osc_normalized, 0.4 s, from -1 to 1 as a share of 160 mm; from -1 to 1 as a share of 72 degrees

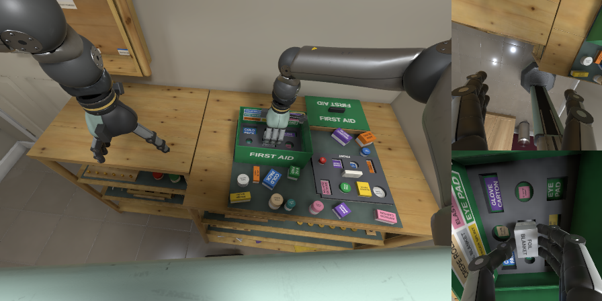R 597 -204 929, 0 0 -100, -99 16 0, 31, tips 0 -24 145, 23 24 147, 0 24 147, -23 24 147. L 409 210 1141, 0 0 -100, 0 -100 0, 126, tips 0 76 145, 23 -74 147, 0 -74 147, -23 -74 147. Base. Camera 126 -3 1548, 55 -3 -84, -5 -100 0

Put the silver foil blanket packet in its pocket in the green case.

[-0.003, 0.008, -0.045, 0.001, 0.020, -0.001, 0.75, 0.000, 0.000, 0.000, 0.000, 0.000, 0.000, 0.000, 0.000, 0.000, 0.000, 0.000, 0.000, 0.000, -0.002, 0.000, 0.000, 0.000, 0.000, -1.00, 0.000, 0.000, 0.000, 0.000, 0.000, 0.000, 0.000, 0.000, 0.000, 0.000, 0.000, 0.000, 0.000, 0.000, 0.000]
